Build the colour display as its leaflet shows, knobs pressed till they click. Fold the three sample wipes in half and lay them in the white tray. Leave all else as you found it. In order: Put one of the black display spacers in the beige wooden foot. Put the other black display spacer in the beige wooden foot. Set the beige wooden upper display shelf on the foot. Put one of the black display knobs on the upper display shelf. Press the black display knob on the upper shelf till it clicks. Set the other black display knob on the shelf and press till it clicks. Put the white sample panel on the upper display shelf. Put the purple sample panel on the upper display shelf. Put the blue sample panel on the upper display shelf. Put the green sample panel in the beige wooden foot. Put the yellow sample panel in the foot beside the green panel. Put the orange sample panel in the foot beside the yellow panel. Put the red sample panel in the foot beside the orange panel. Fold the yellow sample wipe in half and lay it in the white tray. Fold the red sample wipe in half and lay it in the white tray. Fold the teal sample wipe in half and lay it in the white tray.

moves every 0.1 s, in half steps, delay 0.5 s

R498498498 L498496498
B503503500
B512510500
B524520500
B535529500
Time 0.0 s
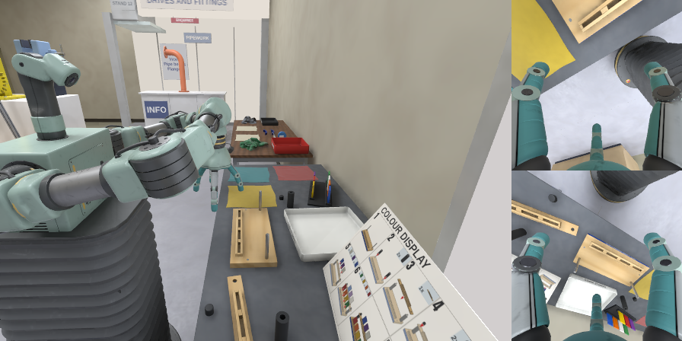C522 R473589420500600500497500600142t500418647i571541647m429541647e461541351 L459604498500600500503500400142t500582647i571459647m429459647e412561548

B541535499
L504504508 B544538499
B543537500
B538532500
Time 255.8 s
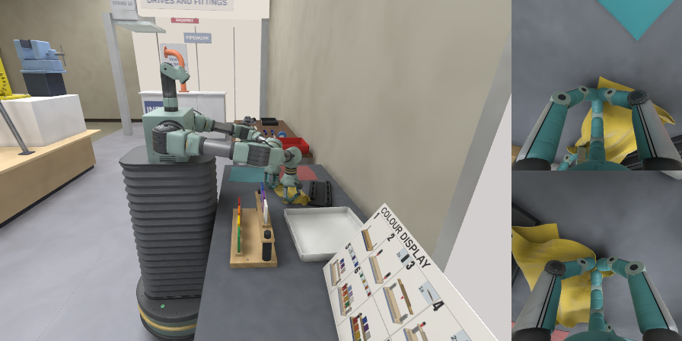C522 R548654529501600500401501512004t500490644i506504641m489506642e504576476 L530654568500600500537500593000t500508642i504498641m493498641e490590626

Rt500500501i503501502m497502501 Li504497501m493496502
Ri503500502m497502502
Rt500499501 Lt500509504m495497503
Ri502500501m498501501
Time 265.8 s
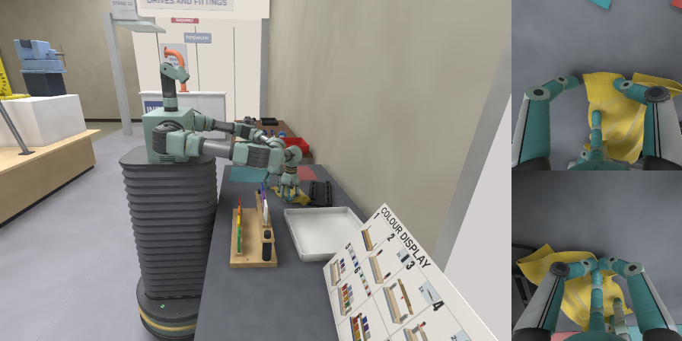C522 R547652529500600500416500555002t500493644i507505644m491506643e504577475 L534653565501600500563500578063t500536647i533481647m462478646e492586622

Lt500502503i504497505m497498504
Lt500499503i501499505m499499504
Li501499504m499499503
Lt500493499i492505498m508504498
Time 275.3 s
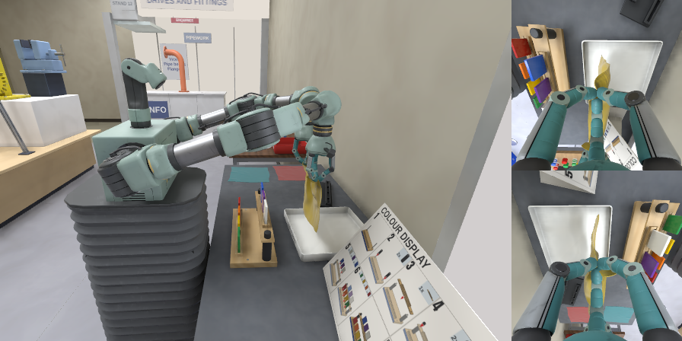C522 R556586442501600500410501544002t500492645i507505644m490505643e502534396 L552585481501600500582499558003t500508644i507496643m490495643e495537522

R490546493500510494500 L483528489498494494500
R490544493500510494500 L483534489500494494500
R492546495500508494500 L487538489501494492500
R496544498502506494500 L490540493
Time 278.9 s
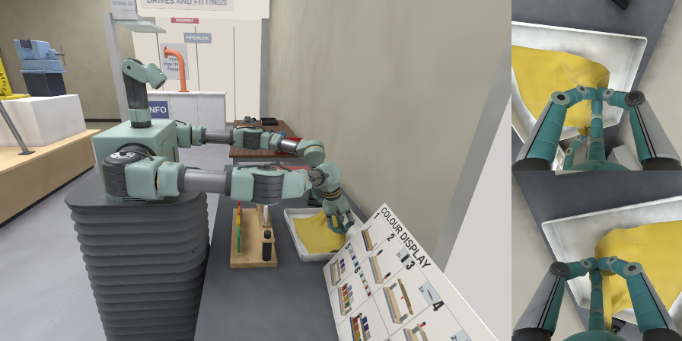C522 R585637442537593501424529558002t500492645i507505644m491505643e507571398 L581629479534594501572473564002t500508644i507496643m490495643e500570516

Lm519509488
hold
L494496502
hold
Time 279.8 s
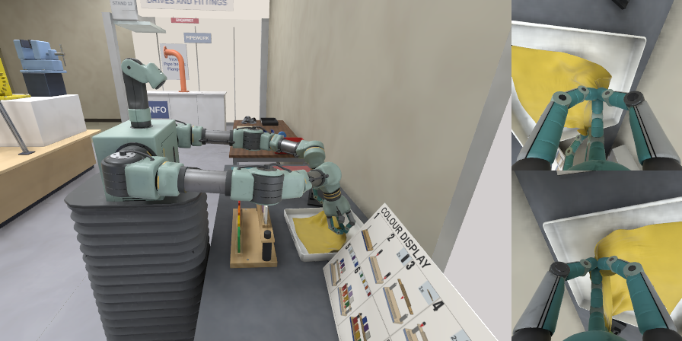C522 R585637442537593501424530558002t500492645i507505644m491505643e507571398 L581630479535594501572473564000t500507644i505498642m489495644e500571516

R480504497500496504500 L474508498498496506500
R476506494499494508500 L468512496497496508500
R472508496497494508500 L464514496497496510500
R472508496497494508500 L462514496497494512500
R470508496497494508500 L462516496499494512500
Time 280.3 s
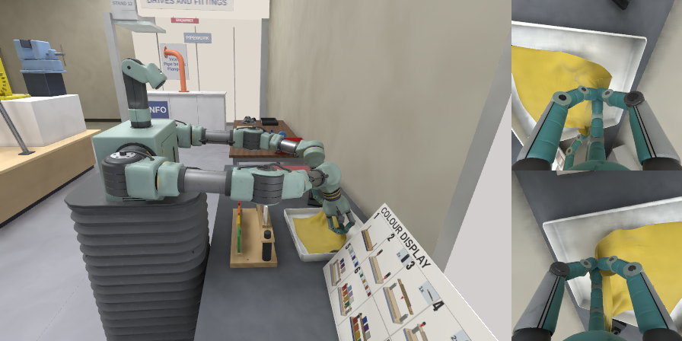C522 R585637442537593501424530558002t500492645i507505644m491505643e507571398 L580630479534594501572473564000t500507644i505498642m489495644e500571516

R470508494497494508500 L460516495499494512500
R470508494497492508500 L462518494499494512500
R472510494497492508500 L462518496497494512500
R472510496497492510500 L464518496497494510500
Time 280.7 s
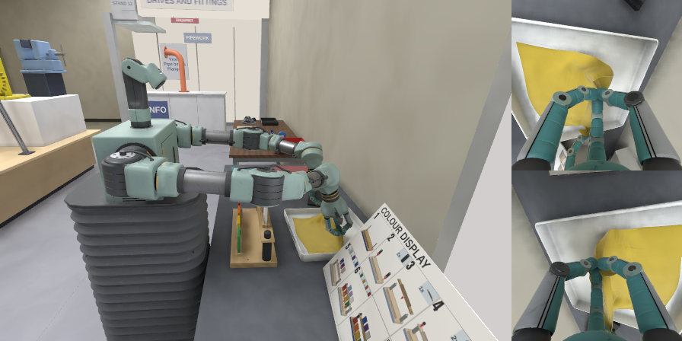C522 R581639441534594501422528555002t500492645i507505644m491505643e507571396 L576632479530595501572477566000t500507644i505498642m489495644e499571518

R472512496497494510500 L464520498497494510500
R472512496497494510500 L464522496499494510500
R474514496499494510500 L466522498499494510500
R474514496499492510500 L466522496499494510500
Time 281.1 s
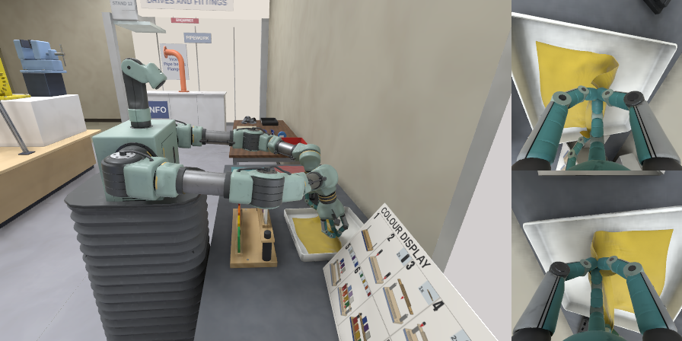C522 R577641440530596501418525552002t500492645i507505644m491505643e507571393 L569636477523597501571483569000t500507644i505498642m489495644e499573520

R474514494499492510500 L468524496499494510500
R474514496497492508500 L468524496499494510500
R476514496497494508500 L468526496499494510500
R476516498497494508500 L468526498497494510500
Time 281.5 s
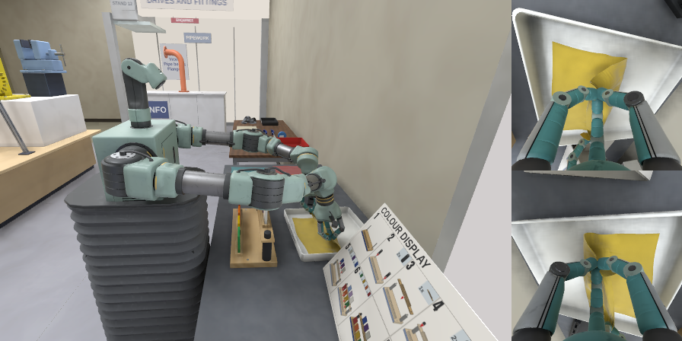C522 R573643440525597501415521549002t500492645i507505644m491505643e507572392 L565639477518598501569487571000t500507644i505498642m489495644e499574521

R476516498499494510500 L470526498497494510500
R478514499499494510500 L472524498499496508500
R480512497499494508500 L476520498499496508500
R482508497 L480516499
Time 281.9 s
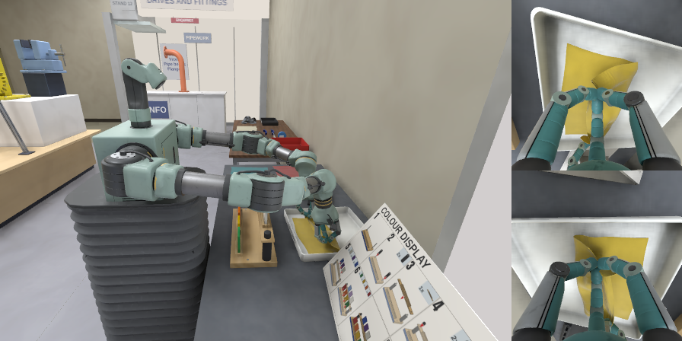C522 R570646439520598501412517545002t500492645i507505644m491505643e506573391 L560643476513599501568491573000t500507644i505498642m489495644e499576521

R486506497498496504500 L484512499500498504500
L488506499500498502500
R494500500
hold
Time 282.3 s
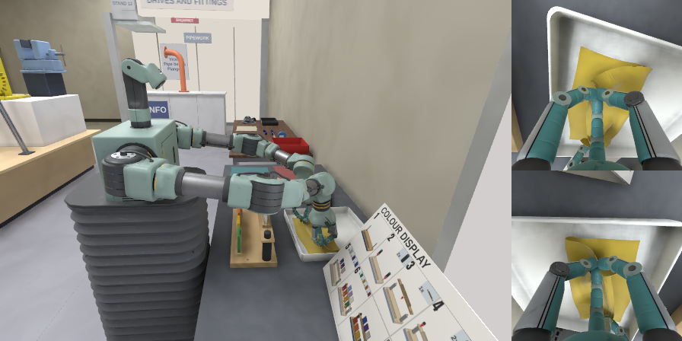C522 R566649438515599501410513542002t500492645i507505644m491505643e506574391 L556647476508600500566495575000t500507644i505498642m489495644e498579522

hold
Lt500487492
Rt500512493i484490489m514492491 Lt500490494i488506491m516508490
Rt500496498i500499497m500500498 L496496504t500506500i503498500m502500498
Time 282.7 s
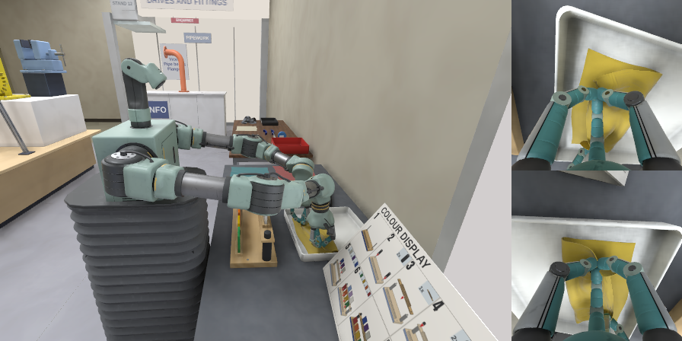C522 R565650438513599500409511540002t500492645i507505644m491505643e506575391 L554650476505600500565496576000t500507644i505498642m489495644e498581522

R494496498t500478502i517509502m484509503 Lt500523503i520488504m486491502
Rt500473502i524514503m479513504 L496496506t500525503i525485504m480487503
R494496496t500478502i522513503m480512503 L496496506t500522502i522487503m480488503
R494496496t500490500i512507501m489506501 L495496508t500510500i512493501m489493501
R494496496m496502500 L493496508
R492494495m499501500 L493496508i505497501m499499500
R492494495 L493496508
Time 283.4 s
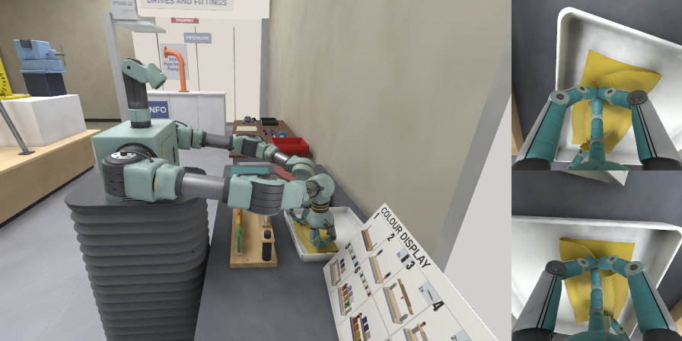C522 R564650438512599500409511540022t500479646i515508645m483509644e506575391 L553650476505600500565496576022t500521646i515492644m484491644e498581523

R492494495 L493496508i504497501
R494496496 L493496508
R494496496 Li504498500
L496496506
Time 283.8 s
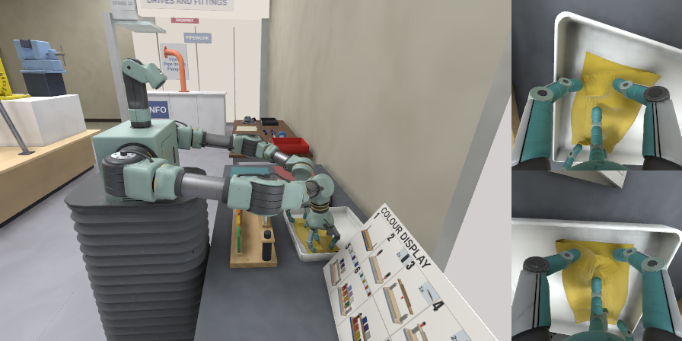C522 R564650437512599500409511540056t500464646i531518647m469518646e506575390 L553650477505600500565496576054t500536646i529484646m469482646e498580524

R496496498 Li503498500
R496496498 L496496504
hold
L496498502i501500500
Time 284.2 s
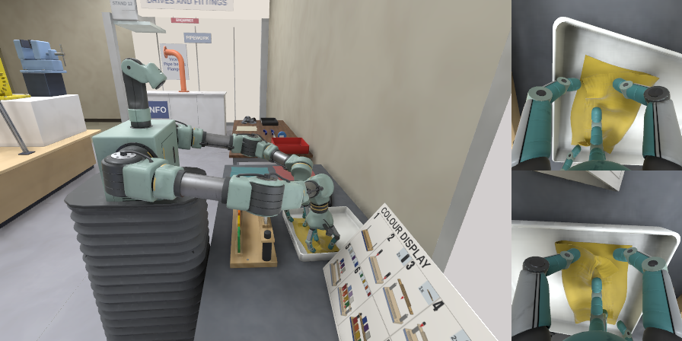C522 R563650437512599500409511540056t500464646i531518647m469518646e506574389 L553649478505600500565496576056t500536646i531482647m469482646e497580525

hold
Li500500501
Li499500500
hold
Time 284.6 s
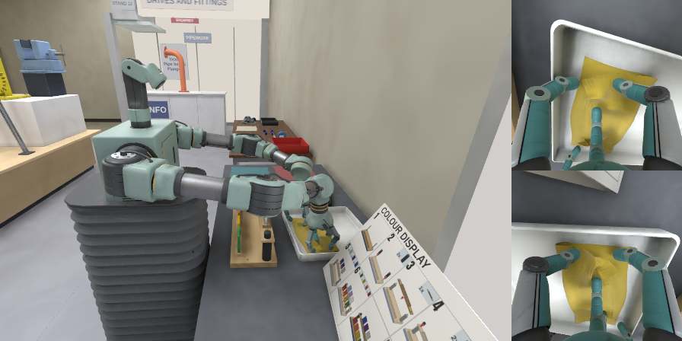C522 R563650436512599500409511540056t500464646i531518647m469518646e506574388 L553649479505600500565496576057t500536646i533481647m469482646e497580526

Li498501499
Li499501500
Li499501500
L500496500
hold
L498496500
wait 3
R496486500502500502500t500491500i508504500m492504500 L498488502t500509500i507496500m492496500
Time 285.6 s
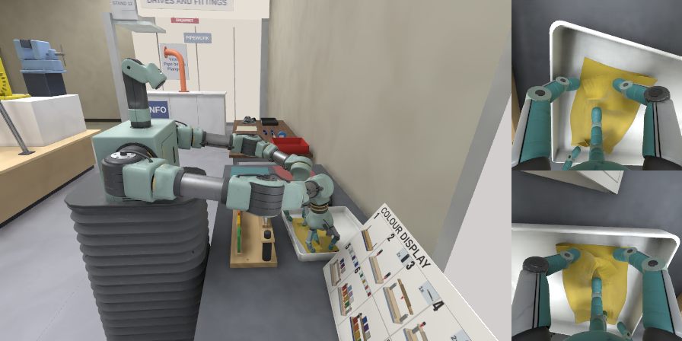C522 R563650436512599500409511540056t500464646i531518647m469518646e506574388 L552649479505600500565496576056t500536646i532482647m469482646e497580526

R494474502t500488500i510506500m489506500 L498476502500502502500t500512500i510494500m490494500
R494456502m491505500 L498458504500504502500
R490442503500500504500 L496444504500506502500t500505500
R488434503 L496436506500508502500
R488432505500498506500 L496432506500510504500
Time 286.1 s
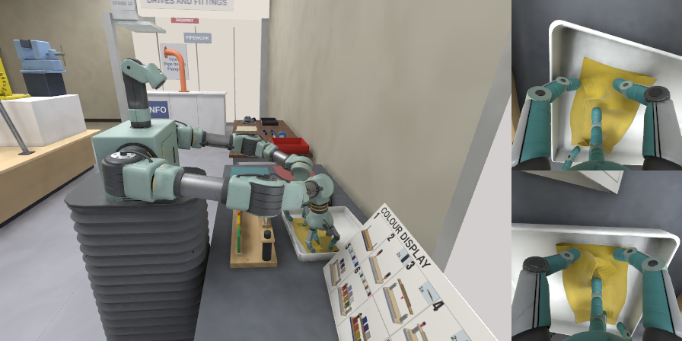C522 R563649436512599500409511540060t500462646i533519647m467519646e506574388 L553649479505600500565496576060t500538646i533481647m467481646e497580526

R486432507499498508500 L495432508500514504500
R483432509499498510500 L497432508500516504500
R483438509499498508500 L497438508500516504500
R485444509499498508500 L497444508502516504500
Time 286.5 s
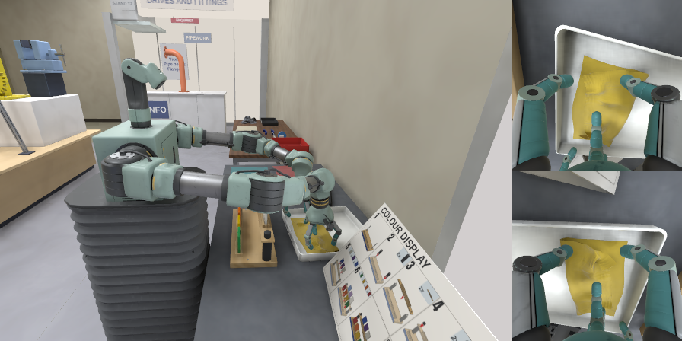C522 R562642437511599501409509540079t500452646i541524647m459524646e506569387 L553642479504600500567497574079t500548646i541476647m459476646e498575527

R488456507500498506500 L498454506502512504500
R490466505 L496466504500510502500
R492478501 L496478502500506502500e503496490
hold
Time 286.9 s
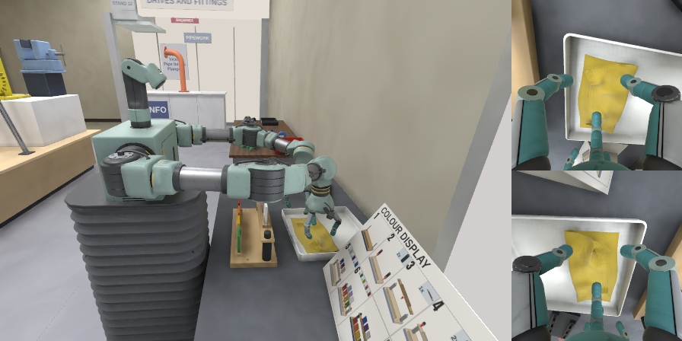C522 R561633438507600501408506539079t500452646i541524647m459524646e506564388 L552633480502600500572499570079t500548646i541476646m459476646e498570527

hold
L498496500
hold
hold
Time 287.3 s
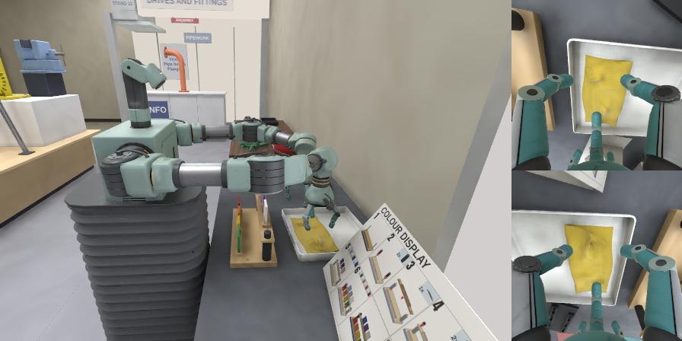C522 R559626439504600500408503538079t500452646i541524647m459524646e506559389 L552626481500600500577500564079t500548646i541476646m459476646e498564527

R496500500500504500500t500504500i496498500m504498500 L498502500500498500500t500496500i496502500m503502500
R498504500500508502500t500505500i496497500 L498506500500496500500t500495500m504503500
R498508500500514502500t500505500i496497500m504498500 L498512500500492500500t500495500i496503500m504503500
R498512500500518502500t500505500i496497500m504498500 L498514500500490500500t500495500i496503500m504502500
R498516500500522502500t500505500i496498500m504498500 L498518500500488500500t500495500i496503500m504502500
